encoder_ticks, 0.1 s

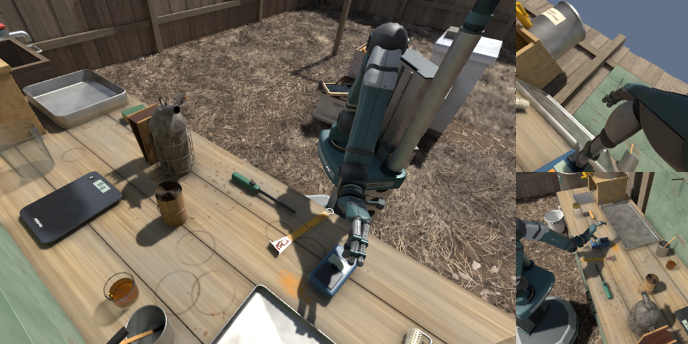R joints -66 15 129 -56 0, 287 550 973, 33 74 -59, 24 54 81, 96, tips 15 -12 123, 21 106 124, 4 106 125. Torso joints 471. Camera 550 806 1495, -12 -71 -70, -99 12 5
1296,2223,3520,1411,2048,96,15,-12,123,21,106,124,4,106,125,471

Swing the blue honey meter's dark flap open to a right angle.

1304,2259,3501,1395,2048,96,15,-12,123,21,106,124,4,106,125,471
